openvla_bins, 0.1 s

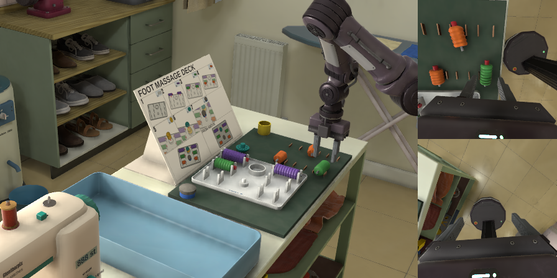R 723 -44 1891, -4 90 44, 100 0 10, 110. L 351 49 1807, -4 90 44, 83 28 -49, 47. Base. Camera 897, 5 -90 -44

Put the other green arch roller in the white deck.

128 128 128 128 128 128 255 127 133 132 127 126 128 109 128 128 128
